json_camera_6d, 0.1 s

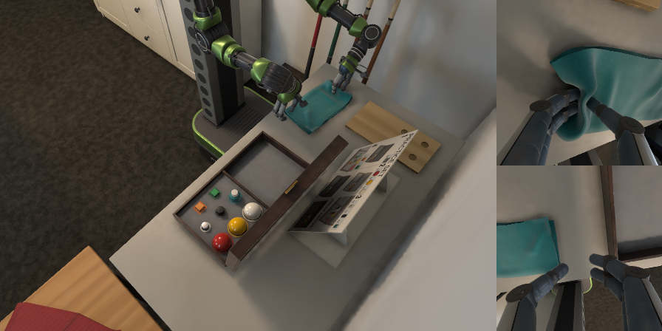R 143 -195 1265, 3 51 86, -75 58 -32, 31, tips 0 -24 145, 12 23 146, -12 23 146. L 374 -320 1450, -23 68 70, -70 38 -60, 8, tips 0 19 147, 12 -6 149, -12 -6 148. Base. Camera 1120, -3 -50 -86
{"right": {"position": [0.143, -0.195, 1.265], "rotation": [0.664, 0.635, -0.394, -0.747, 0.583, -0.319], "gripper": 0.031, "thumb": [0.000, -0.024, 0.145], "index": [0.012, 0.023, 0.146], "middle": [-0.012, 0.023, 0.146]}, "left": {"position": [0.374, -0.320, 1.450], "rotation": [0.672, 0.628, -0.393, -0.705, 0.379, -0.599], "gripper": 0.008, "thumb": [0.000, 0.019, 0.147], "index": [0.012, -0.006, 0.149], "middle": [-0.012, -0.006, 0.148]}, "base": [0.000, 0.000, 0.000]}

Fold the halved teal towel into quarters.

{"right": {"position": [0.142, -0.195, 1.265], "rotation": [0.664, 0.635, -0.394, -0.747, 0.583, -0.319], "gripper": 0.031, "thumb": [0.000, -0.025, 0.145], "index": [0.012, 0.023, 0.146], "middle": [-0.012, 0.024, 0.146]}, "left": {"position": [0.372, -0.320, 1.448], "rotation": [0.672, 0.629, -0.391, -0.707, 0.386, -0.593], "gripper": 0.000, "thumb": [0.000, 0.004, 0.141], "index": [0.012, 0.004, 0.143], "middle": [-0.012, 0.003, 0.143]}, "base": [0.000, 0.000, 0.000]}
